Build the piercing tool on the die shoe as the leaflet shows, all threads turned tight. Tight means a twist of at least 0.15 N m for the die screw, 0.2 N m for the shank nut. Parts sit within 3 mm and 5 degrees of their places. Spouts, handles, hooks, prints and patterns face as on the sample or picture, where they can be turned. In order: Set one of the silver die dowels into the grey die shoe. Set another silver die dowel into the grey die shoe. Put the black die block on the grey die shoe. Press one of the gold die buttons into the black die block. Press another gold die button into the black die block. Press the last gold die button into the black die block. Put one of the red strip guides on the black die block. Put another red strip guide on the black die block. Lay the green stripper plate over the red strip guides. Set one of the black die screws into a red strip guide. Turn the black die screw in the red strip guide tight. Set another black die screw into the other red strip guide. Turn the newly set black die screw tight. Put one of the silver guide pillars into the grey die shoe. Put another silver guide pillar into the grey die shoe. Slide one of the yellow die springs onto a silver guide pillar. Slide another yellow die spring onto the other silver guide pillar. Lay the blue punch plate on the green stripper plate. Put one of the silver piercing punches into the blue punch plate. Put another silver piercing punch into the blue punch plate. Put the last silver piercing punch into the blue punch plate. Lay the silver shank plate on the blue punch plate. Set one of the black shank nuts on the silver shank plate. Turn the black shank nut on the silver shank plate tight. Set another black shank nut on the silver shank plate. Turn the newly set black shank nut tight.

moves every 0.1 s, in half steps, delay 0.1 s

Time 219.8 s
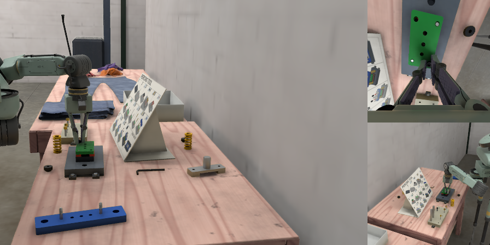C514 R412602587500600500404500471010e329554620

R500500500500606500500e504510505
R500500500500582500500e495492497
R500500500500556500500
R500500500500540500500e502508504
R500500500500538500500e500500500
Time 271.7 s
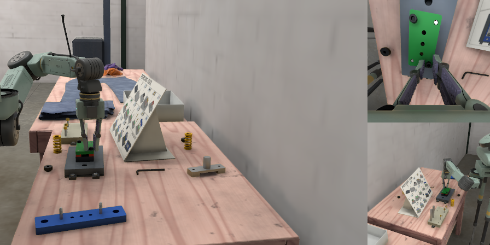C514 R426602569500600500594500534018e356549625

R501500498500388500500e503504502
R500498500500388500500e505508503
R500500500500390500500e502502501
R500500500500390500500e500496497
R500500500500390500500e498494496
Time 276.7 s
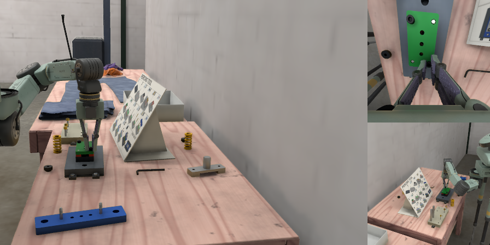C514 R426602568500600500597500524010e361559629

R502500501500594500500e502502501
R502500501500608500500e500498500
R502500501500608500500e497496500
R500500503500584500500e496496499
R500500503500556500500e491492499
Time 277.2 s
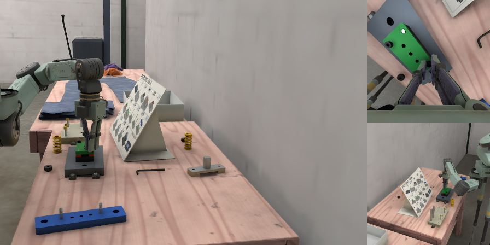C514 R426602568499600500586500449010e361559629

R502500501500542500500
R502500501501538498500e505512503
R502500501501536498500
R502500501500542500500e500498500
R500500503500566500500e494492498
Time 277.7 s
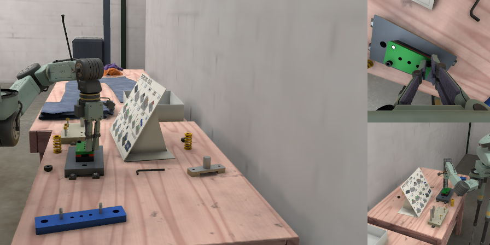C514 R426602568500600500558500419010e362560629

R500500503500592500500e494492498
R502500501500608500500e493492500
R502500501500608500500e505508503
R502500501500578500500
R502500501500544500500
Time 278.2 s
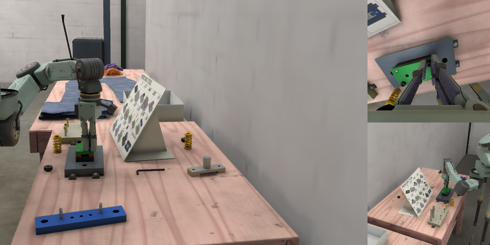C514 R426602568499600500484500401010e362559629

R500500503501526498500e505514503
R500500503501522498500
R500500503500524500500
R502498501500522500500
R502498501500514500500
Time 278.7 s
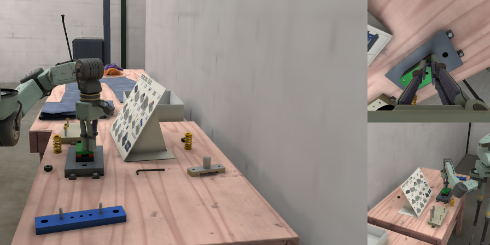C514 R426602568500600500457500410010e364564630

hold
hold
R500498503500496500510
R500498503500488500508e491490499
R500500503501468498500
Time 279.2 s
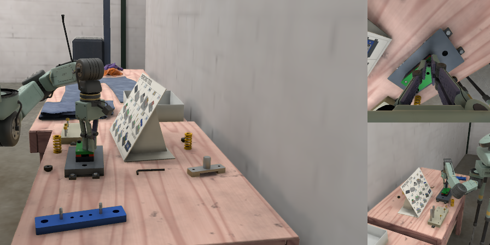C514 R426602568500600500449500414010e365566630

R498500499500446500500e479464492
R498500499500424500500
R500500500500406500500e468440482
R500500500500396500500
R498500499500396500500
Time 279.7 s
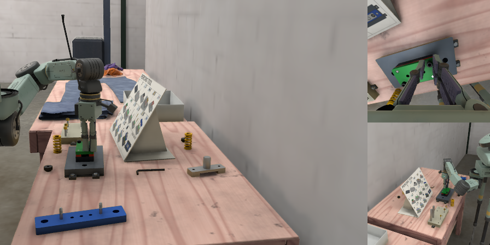C514 R426602569500600500500500400018e360556628

R498500499500396500500e482470487
R500500500500396500500e494496498
R500500500500394500500e496498499
R500500500500396500500e496496499
R498500499500394500500e499502502
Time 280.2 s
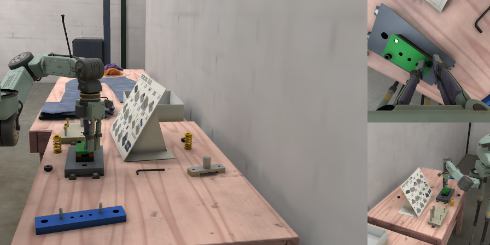C514 R426602569500600500575500434018e356549625

R500500497500394500500e500500500
R501500498500394500500e498496499
R500500500500396500500e502502501
R500500500500396500500e504510505
R500500500500396500500e498498499
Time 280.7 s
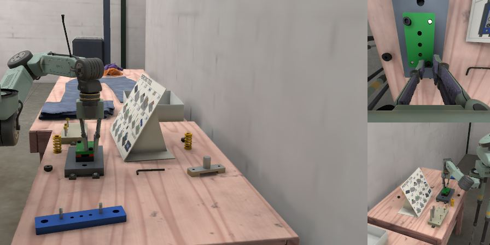C514 R426602568500600500595500530018e356549625

R501500498500394500500e500496497
R501500498500396500500e504502501
R500500500500410500500e503506502
R500500500500426500500
R500500500500458500500
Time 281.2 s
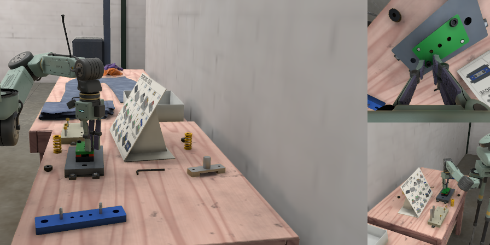C514 R426602568500600500536500593018e356549625

R500500500500484500500
hold
R500500500500500500488
hold
hold
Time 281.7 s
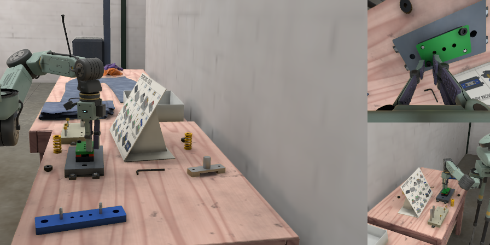C514 R426602568500600500517500599018e355547624

hold
hold
hold
hold
hold
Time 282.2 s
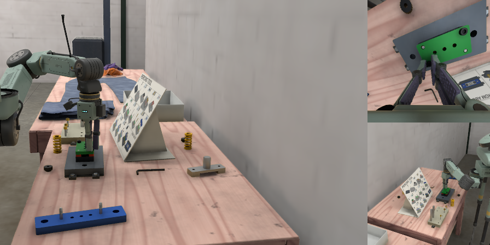C514 R426602568500600500517500599010e355547624

hold
hold
R499500502500526500500
R499500502500554500500
R499500502500580500500e523548519
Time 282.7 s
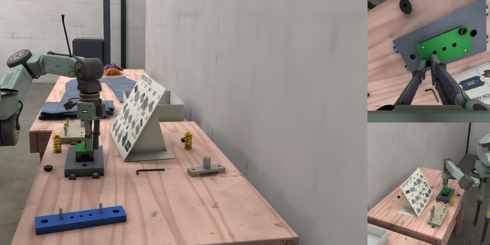C514 R426602568500600500523500597010e355548625

R499500502500596500500
R500500503500604500500e522542513
R500500503500602500500e515524506
R500500503500576500500e508514503
R500500503500554500500e500502500
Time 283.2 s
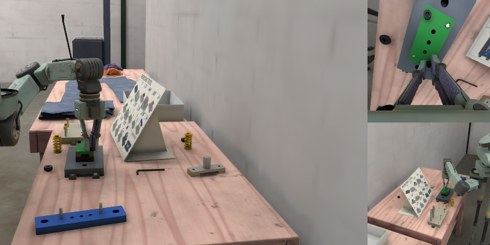C514 R426602568500600499587500550010e361559629

R500500503501538498500e492490497
R500500503501534498500e497494498
R500500503500534500500
R500500503500540500500e497494498
R500500503500564500500e497494498
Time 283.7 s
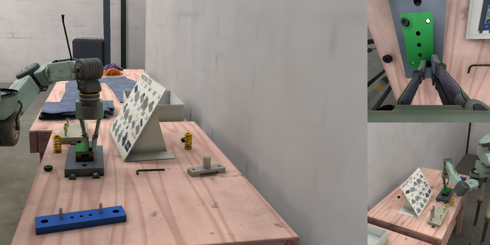C514 R426602568500600499599500513010e361560629

R500500503503588500500e498494499
R500500503503602500500e501494498
R500500503500606500500e503500500
R502500504500604500500e500500500
R502498504500606500500e497492498
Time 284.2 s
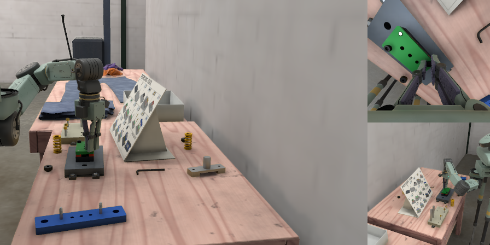C514 R426602568500600500581500441010e361559629

R502498501500604500500e499500502
R502498501501600498500e498496499
R500500500500480500500e498496499
hold
hold
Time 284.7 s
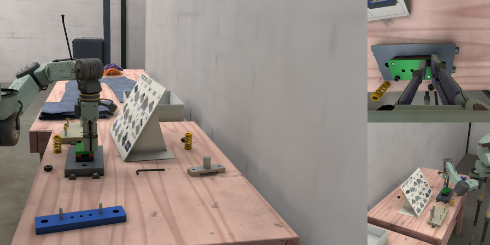C514 R426602568500600500528500404010e361558629

hold
hold
R500500500500516500500
R499500502500530500500e500500500
R499500502500534500500e491484496
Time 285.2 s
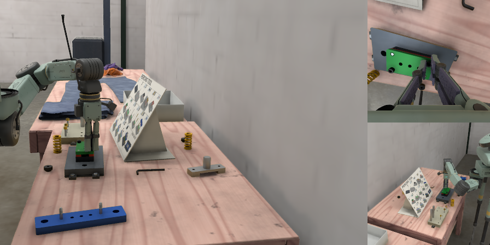C514 R426602568500600500541500409010e361559629

R499500502500528500500
R500500500500518500500
hold
hold
R499500502500510500500
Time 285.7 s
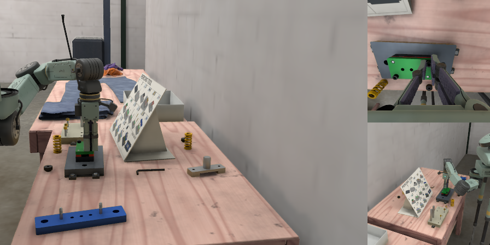C514 R426602568500600500523500403010e361558629

R499500502500518500500e502506501
R499500502500520500500
R500500500500516500500
hold
hold
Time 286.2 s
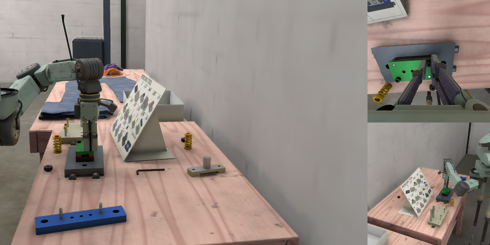C514 R426602569500600500512500401010e361560629

R499500502500510500500
R499500502500518500500e495492497
R499500502500520500500e490480493
R499500502502518501500e490476493
hold
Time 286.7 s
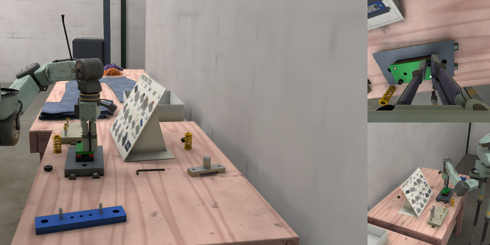C514 R426602569500600500503500400010e360559629

hold
R499500502500502500500
hold
hold
R499500502500508500500
R499500502500516500500
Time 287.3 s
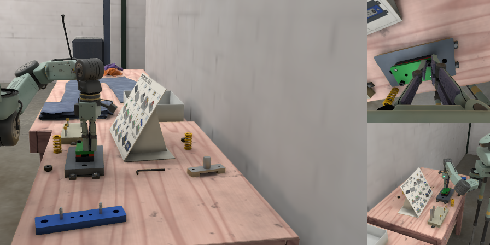C514 R426602569500600500496500400010e360557628

R499500502500518500500
R499500502500516500500
hold
hold
R499500502502506501500
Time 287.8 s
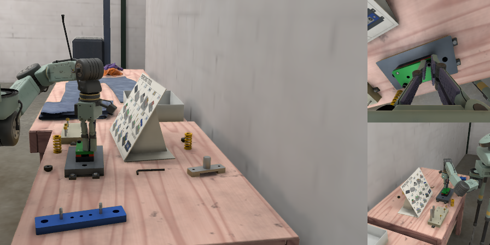C514 R426602569500600500485500401010e361560629

R499500502502510501500
R499500502500512500500e500502500
R499500502500510500500
hold
hold
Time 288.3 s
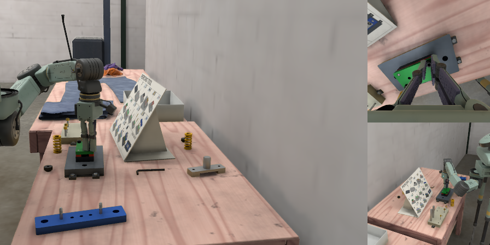C514 R426602568500600500479500402010e362560629

R499500502500502500510
hold
hold
hold
R500500500
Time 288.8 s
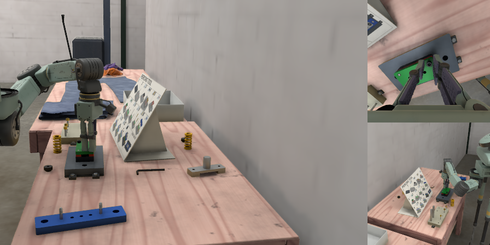C514 R426602569500600500478500402020e362560629

R500492500
R499480502500500500508
R498470506500496500500
R497466515500490500500
R490472535500482500500e462488495
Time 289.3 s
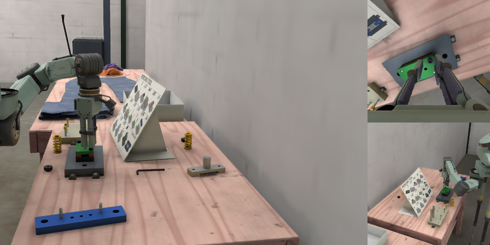C514 R426597569500600500480500402028e361559629

R483478554500472500500e439492493
R475480576500466500500e408476481
R472480591500462500500e403476475
R468476600502460501500e413490477
R467472604502460501500e428502481
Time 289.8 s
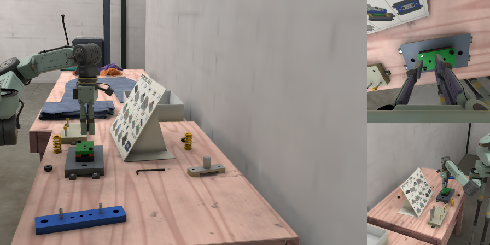C514 R421592584500600499503499400028e344555626

R470470604500462500500e437496478
R469470606500460500500e437470465
R467470604502460501500e447464465
R467470604503460502500e461474472
R470472604503462500500e478486482
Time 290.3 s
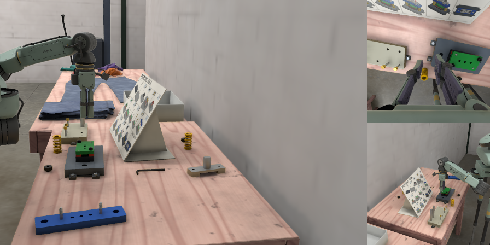C514 R412584614500600499541499409028e327551618

R470474604503462500500e485490487
R469478603502462501500e491490491
R469482603502460501500e499488494
R470486604502460501500e504490498
R471490602503462500500e510494503
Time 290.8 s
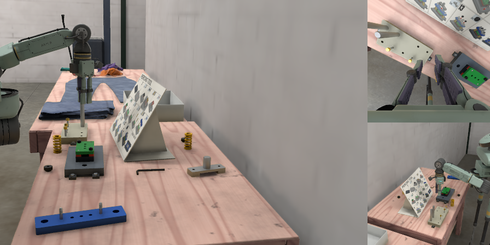C514 R404578638500600499568499427028e323549615

R470496604502462501500e515496506
R472500601502468501500e519498508
R477502587502476501500e520500510
R481504572503486500500e519504511
R489514546e510510510
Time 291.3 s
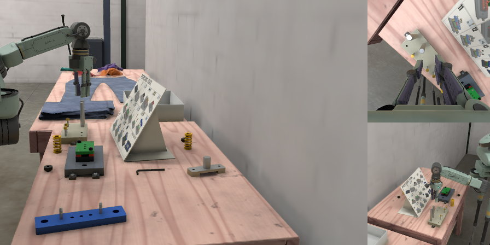C514 R396577666500600499587499451028e327548617

R495524528e503512507
R499524512502500501500
R500518503
R503510500
R502506501
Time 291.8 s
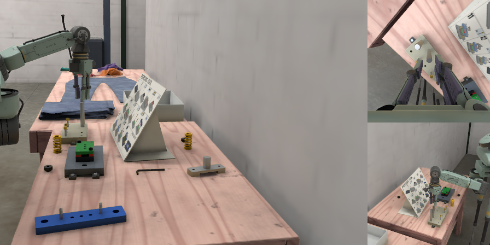C514 R395582671500600499588500452028e328550618

R502504501
R500502500
hold
hold
R501508498
R503518500
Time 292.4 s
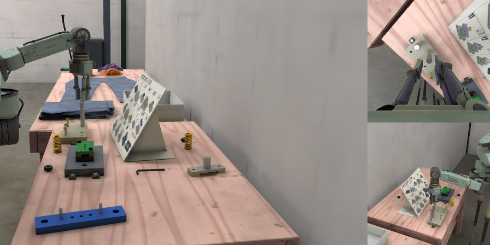C514 R395582671500600500588500452028e328551619

R500534500
R500542500
R500538500e490514500
R500526500
hold
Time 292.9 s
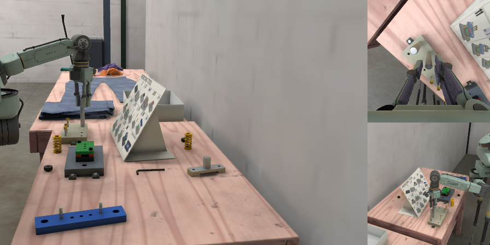C514 R395590671500600500588500452028e326555619

R500504500
hold
R500500500500500500482
R500500500
hold
hold
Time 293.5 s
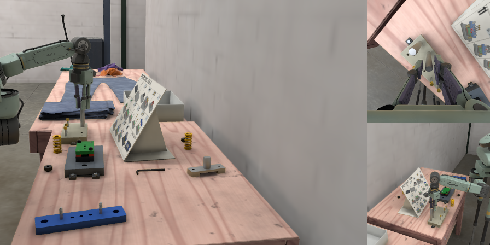C514 R395592671500600500588500452022e325555619

hold
hold
R500500500500500500495
hold
R500496500500500500504
R500486500
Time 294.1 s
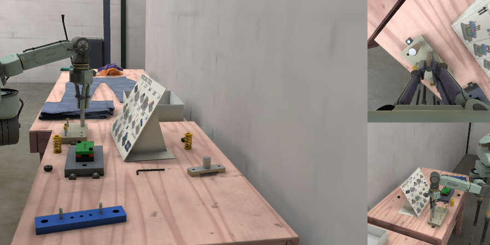C514 R395592671500600500588500452014e325555619

R500470500
R501454498
R501450491
R506456477e501476491
R510472458e492478487
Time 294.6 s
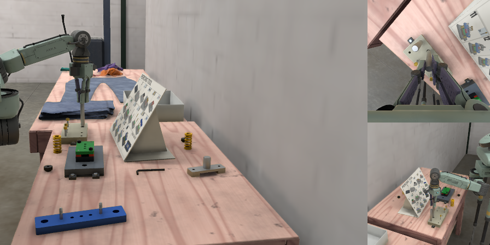C514 R395585671500600500588500452014e327552619

R517484438e483486486
R522492420e480490486
R527492406e482488484
R526494401e484486484
R527492397e488486486
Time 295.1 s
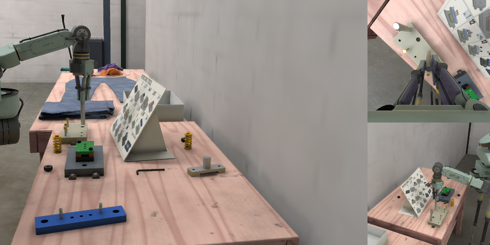C514 R400580654500600500588500452014e324548615

R526492398e492482487
R529494398e500494497
R529496398
R530496396e513502509
R528498399
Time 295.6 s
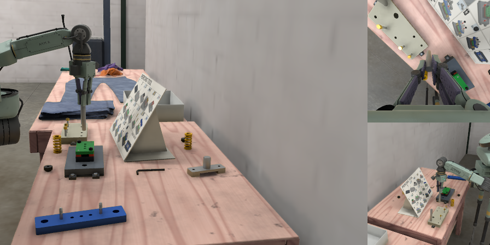C514 R406578630500600500588500452014e322545613

R526500401e523498512
R525502410
R521502426
R517506446e522506513
R510516465
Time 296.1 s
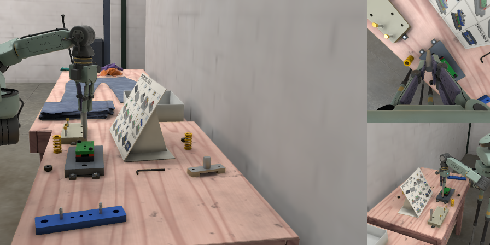C514 R413579603500600500588500452014e328544615

R506522482
R502520494
R501512498
R500506500
R500502500
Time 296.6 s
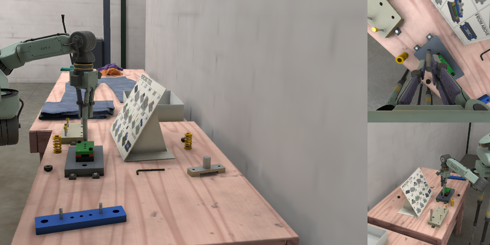C514 R414583598500600500588500452014e330546617

hold
R500500500
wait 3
R500502500
R500506500
R501508498
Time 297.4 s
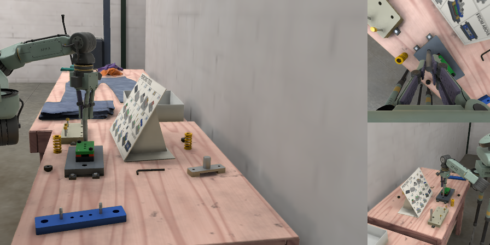C514 R415584598500600500588500452014e330547617

R501510498
R500510500
R500510500
R500510500e496500499
R500510500
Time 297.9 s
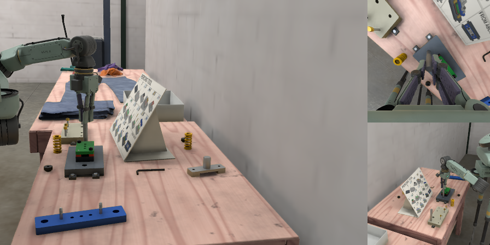C514 R415587598500600500588500452014e330548618

R500514500
R500518500
R500498500
hold
hold
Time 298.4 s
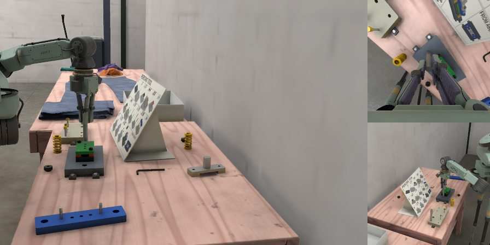C514 R415587598500600500588500452014e329548618

hold
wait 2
R500498500500500500510
R500498500500500500509
hold
hold
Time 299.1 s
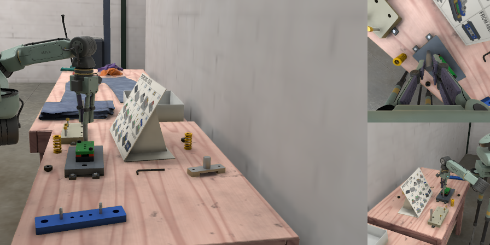C514 R415587598500600500588500452017e329548618

R500498500
R500492500
R500482500
R500472500
R500464500e503480492
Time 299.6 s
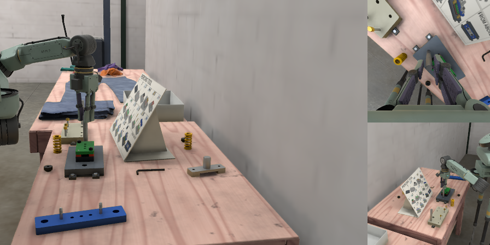C514 R415585598500600500588500452023e330548618

R500470500
R499480502
hold
hold
R500500500500500500477
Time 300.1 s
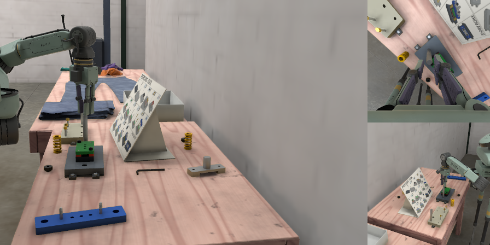C514 R415579598500600500588500452023e330545617

hold
hold
hold
hold
hold
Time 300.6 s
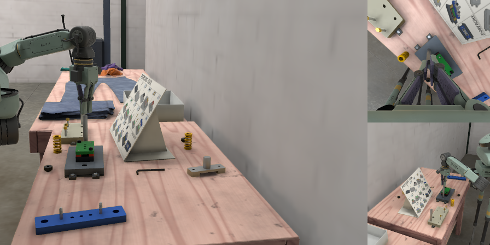C514 R415579598500600500588500452000e330545617

hold
R500506500
R500512500
R500516500
R500516500
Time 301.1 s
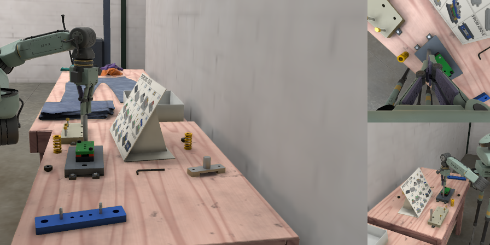C514 R415580598500600500588500452000e330545617

R500516500
R499522502
R499530502
R499534502e494508501
R499536502
